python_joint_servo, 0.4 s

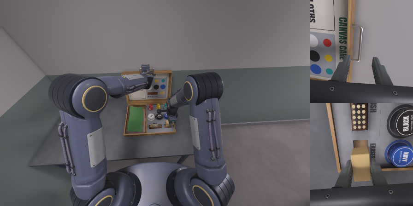R joints -29 49 -28 104 1 33 95, 458 -137 84, 0 -1 -100, 100 6 0, 31. L joints -39 41 -16 86 -106 28 20, 686 23 389, 94 1 -34, 34 0 94, 41. Torso joints 569. Base. Head -3 49. Camera 52 -4 780, 66 -3 -75, -5 -100 0
right.servo_j([-0.507, 0.863, -0.485, 1.815, 0.021, 0.582, 1.653])
right.gripper.move(0.031)
left.servo_j([-0.676, 0.711, -0.288, 1.508, -1.859, 0.495, 0.356])
left.gripper.move(0.041)
torso.move(0.569)
base.move(0.000, 0.000, 0.000)
head.move(-0.049, 0.851)

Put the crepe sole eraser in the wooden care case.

right.servo_j([-0.510, 0.911, -0.484, 1.812, 0.049, 0.545, 1.694])
right.gripper.move(0.027)
head.move(-0.047, 0.851)
